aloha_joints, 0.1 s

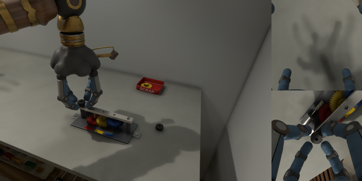R joints 50 5 -19 99 2 -103 154, 500 -502 75, 1 0 -100, -100 7 -1, 34, tips 0 -28 178, 26 0 178, 1 26 178, -27 0 178. L joints 79 12 -84 98 59 -98 30, 516 76 134, -13 -71 -69, -94 -12 31, 195, tips 0 110 179, 110 0 179, 0 -110 179, -110 0 179. Torso joints 525. Base. Camera 142 -796 374, 82 26 -50, 34 -94 6
[1.370, 0.202, -1.473, 1.712, 1.026, -1.715, 0.516, 1.00, 0.000, 0.110, 0.179, 0.110, 0.000, 0.179, 0.000, -0.110, 0.179, -0.110, 0.000, 0.179, 0.867, 0.091, -0.331, 1.726, 0.036, -1.805, 2.680, 0.17, 0.000, -0.028, 0.178, 0.026, 0.000, 0.178, 0.001, 0.026, 0.178, -0.027, 0.000, 0.178, 0.525, 0.000, 0.000, 0.000]

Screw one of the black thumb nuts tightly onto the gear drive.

[1.370, 0.202, -1.473, 1.712, 1.026, -1.715, 0.516, 1.00, 0.000, 0.110, 0.179, 0.110, 0.000, 0.179, 0.000, -0.110, 0.179, -0.110, 0.000, 0.179, 0.869, 0.091, -0.333, 1.727, 0.036, -1.808, 2.596, 0.18, 0.000, -0.028, 0.179, 0.028, 0.000, 0.178, 0.001, 0.027, 0.178, -0.028, 0.000, 0.178, 0.525, 0.000, 0.000, 0.000]
